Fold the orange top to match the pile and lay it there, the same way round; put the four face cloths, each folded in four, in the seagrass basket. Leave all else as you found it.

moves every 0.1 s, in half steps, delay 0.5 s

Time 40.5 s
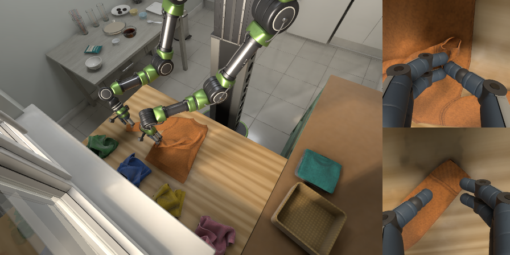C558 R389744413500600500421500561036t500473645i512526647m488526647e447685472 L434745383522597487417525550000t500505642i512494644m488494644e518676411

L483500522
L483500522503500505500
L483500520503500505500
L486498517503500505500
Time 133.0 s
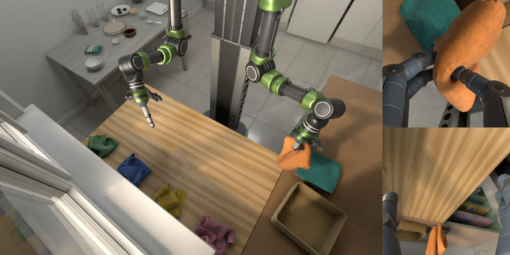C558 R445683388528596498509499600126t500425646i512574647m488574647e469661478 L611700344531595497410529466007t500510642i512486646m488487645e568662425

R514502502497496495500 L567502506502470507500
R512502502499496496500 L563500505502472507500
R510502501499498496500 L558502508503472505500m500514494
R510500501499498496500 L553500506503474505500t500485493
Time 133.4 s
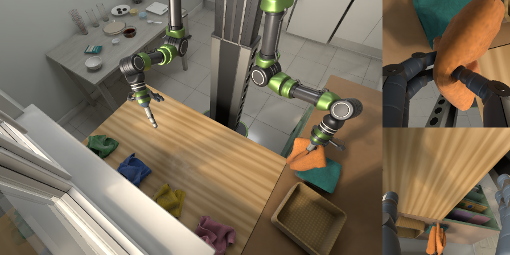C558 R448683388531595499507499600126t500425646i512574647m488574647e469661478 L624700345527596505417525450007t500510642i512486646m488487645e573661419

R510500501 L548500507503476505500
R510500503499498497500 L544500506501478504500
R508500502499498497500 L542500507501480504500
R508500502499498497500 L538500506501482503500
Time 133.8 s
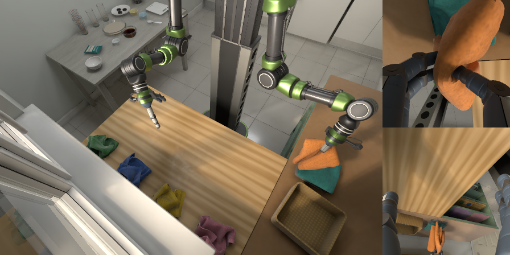C558 R451684387533594499505500600126t500425646i512574647m488574647e469661478 L635701346521597510426523436007t500511642i512486646m488487645e579660414

R506500502499498497500 L534500506501486503500
R506500502 L528500505501488503500
R504500501501498498500 L524498503499488502500
L516498503
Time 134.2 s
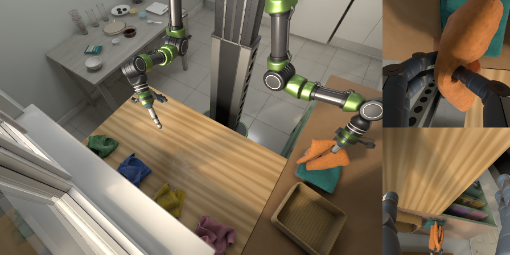C558 R453684387535594499504500600126t500425646i512574647m488574647e470661478 L643701346516598515436522427007t500511642i512486646m488487645e585658411

hold
hold
hold
hold
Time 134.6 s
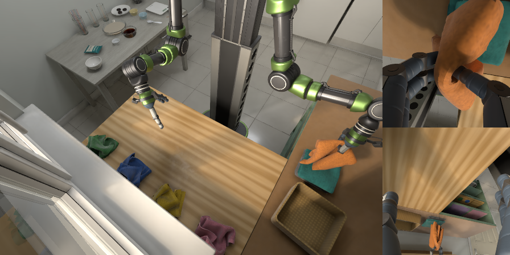C558 R454684387536593499503500600126t500425646i512574647m488574647e470661479 L649702347513598517442521421007t500511642i512486646m488487645e589657408

hold
R499500504 L499498504
hold
L497498503
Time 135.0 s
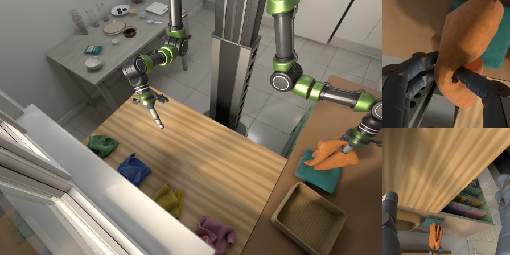C558 R454684387537593499502500600126t500425646i512574647m488574647e470661478 L651702347511598517445521419007t500511642i512486646m488487645e590656408

hold
hold
hold
hold
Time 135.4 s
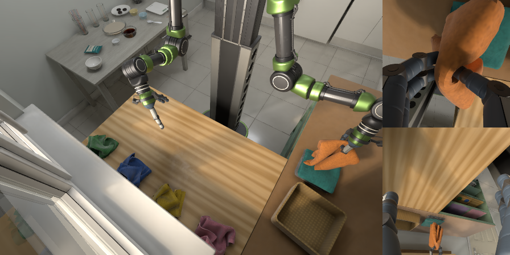C558 R454684387537593499502500600126t500425646i512574647m488574647e470661478 L651702347512598517445521419007t500511642i512486646m488487645e590656408

hold
hold
hold
hold
hold
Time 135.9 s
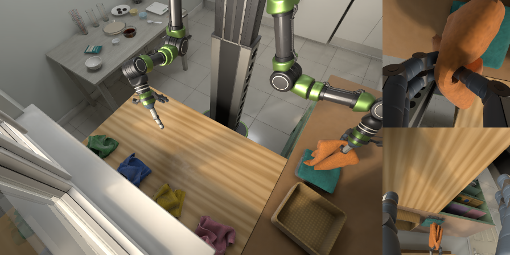C558 R454684387537593499502500600126t500425646i512574647m488574647e470661478 L651702347512598517445521419007t500511642i512486646m488487645e590657408

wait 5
L503494509
L510492516
L516490524
L521490532500500500500
L524490537
L527490540
L529492543
L530492543
L530494545
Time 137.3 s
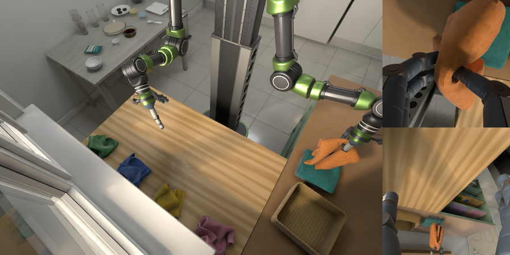C558 R454684387537593499502500600126t500425646i512574647m488574647e470661478 L653701349512598517445521419007t500511642i512486646m488487645e590657408

L530496545
L530500545
L528502544
L527504542
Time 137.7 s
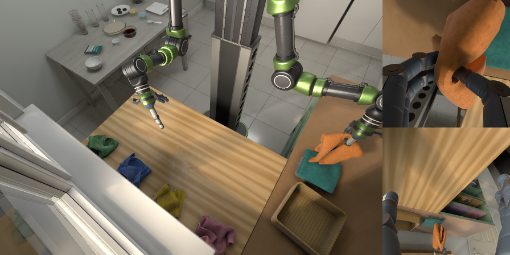C558 R454684387537593499502500600126t500425646i512574647m488574647e470661478 L657700355512598517444521419007t500511642i512486646m488487645e592657410

L523506539
L520506531
L516506524
L507506513
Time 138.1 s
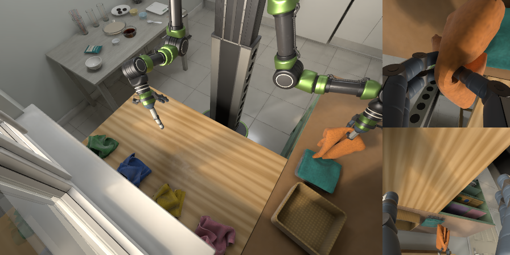C558 R454684387537593499502500600126t500425646i512574647m488574647e470661478 L663700362512598517444521419007t500511642i512486646m488487645e593656412

L499508504
L492510493
L487514488
L485516483
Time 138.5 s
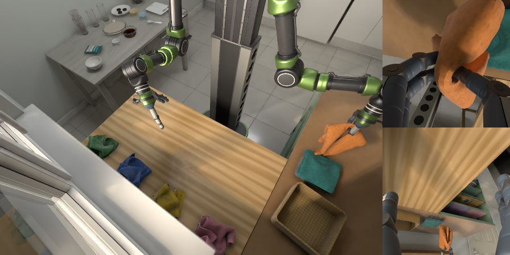C558 R454684387537593499502500600126t500425646i512574647m488574647e470661478 L667701368512598517444521419007t500511642i512486646m488487645e595656413

L483518480500500500500
L482518478
L482518478
L481518479
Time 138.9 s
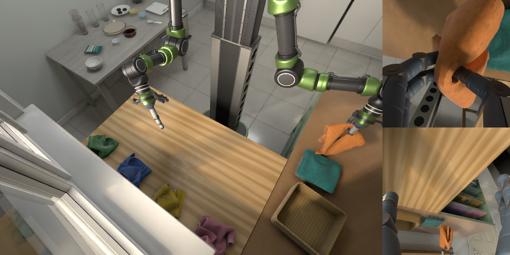C558 R454684387537593499502500600126t500425646i512574647m488574647e469661478 L667703368512598517444521419007t500511642i512486646m488487645e595656413

L482516478
L482516478
L482514478
L480514477
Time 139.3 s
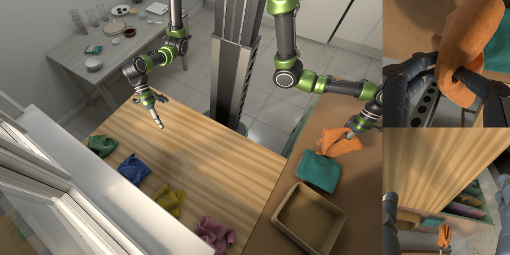C558 R454684387537593499502500600126t500425646i512574647m488574647e470661478 L664706364512598518444521420007t500511642i512486646m488487645e593657413

L480514477
L480514477
L480514477
L482514478
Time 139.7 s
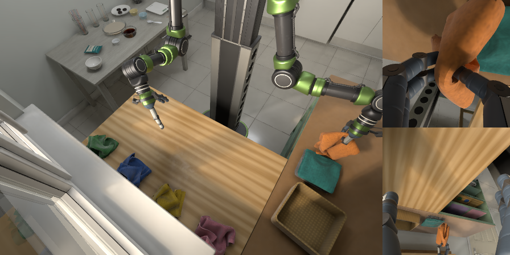C558 R454684387537593499502500600126t500425646i512574647m488574647e470661478 L661709360512598517444521420007t500511642i512486646m488487645e592657412

L481516475
L483516476
L482514478
L480514477
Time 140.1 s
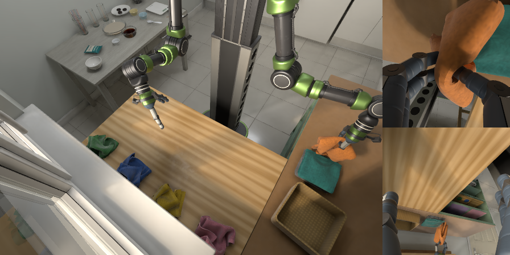C558 R454684387537593499502500600126t500425646i512574647m488574647e470661478 L658712356512598518444521420007t500511642i512486646m488487645e591657411

L480514477
L482514478
L483512480
L488510484
